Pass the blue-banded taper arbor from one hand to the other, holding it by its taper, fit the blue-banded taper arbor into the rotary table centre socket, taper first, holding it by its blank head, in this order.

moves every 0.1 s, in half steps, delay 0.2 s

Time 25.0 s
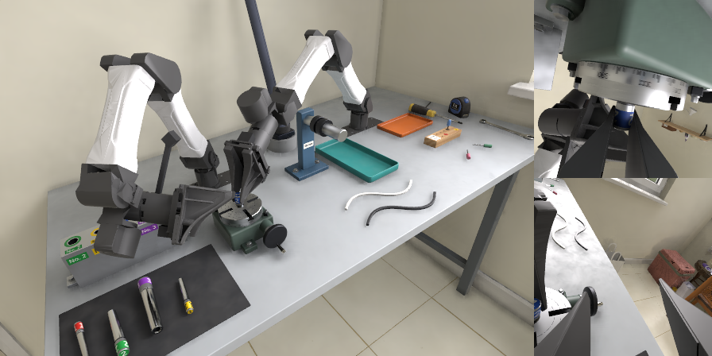C533 R476584368597521492507438422075 L473598386454535418588504453018

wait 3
L500492497498498501533
hold
L500490497
hold
L500488497
L500476500495498503500
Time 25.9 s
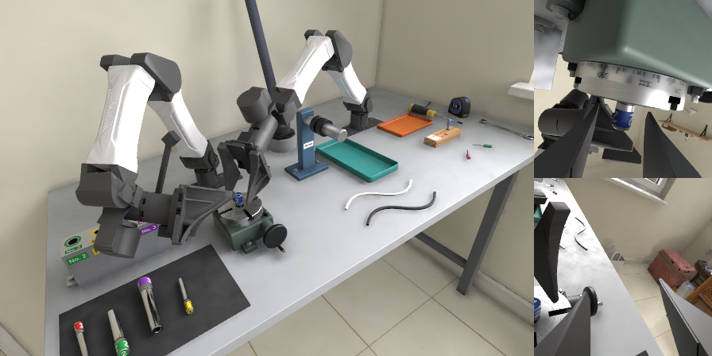C533 R476584368597521492507438422075 L473599387454535419588504452050

R499498498 L501464504495498506500
R495488493493502500500 L505458514493498507500
R492476486487504499500 L512450528496498508500
R485464476482508498500 L526438548497496507500
R477450467476512497500 L535420563498496504500
R471438462470516496500 L537396570498498504500
R466430463469516495500 L537384570
R473432468470514496500 L533398560
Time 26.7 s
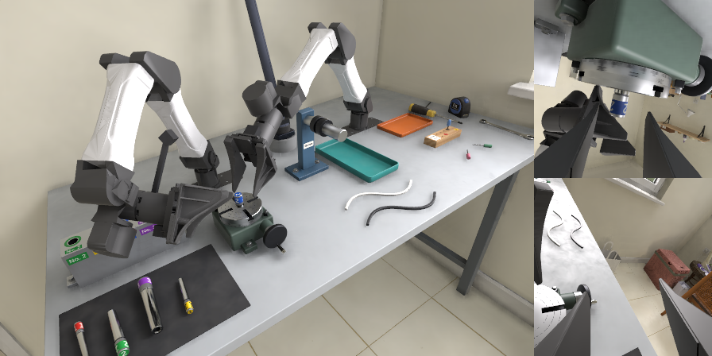C533 R474582366597521489506435425075 L477596393455537419588504453050

R477442475475512496500 L530426550
L524466537
R493468493
R495474493
hold
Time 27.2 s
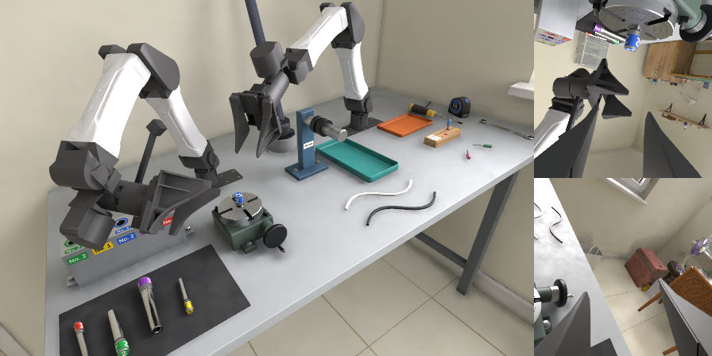C533 R470575361596519480500426433075 L480577401453531417587505452050

hold
hold
hold
hold
hold
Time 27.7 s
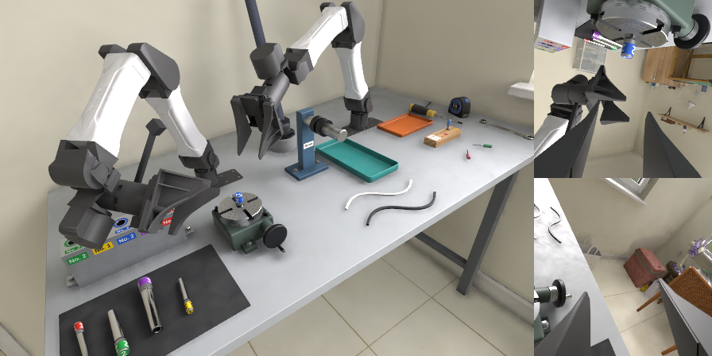C533 R470575361596518480500426433075 L481580402454534418588504452050

hold
hold
hold
hold
hold
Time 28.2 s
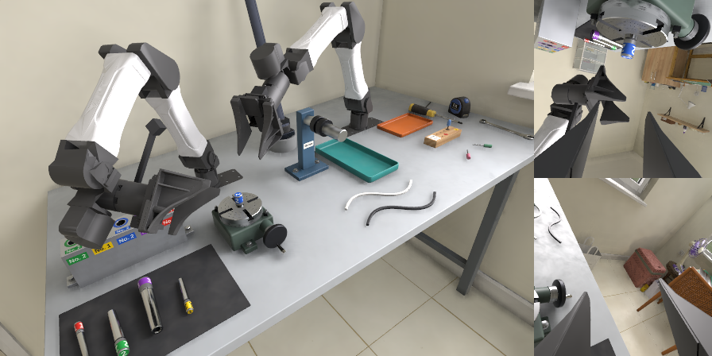C533 R470575361596518480500426433075 L481580402454534418588504452050

done
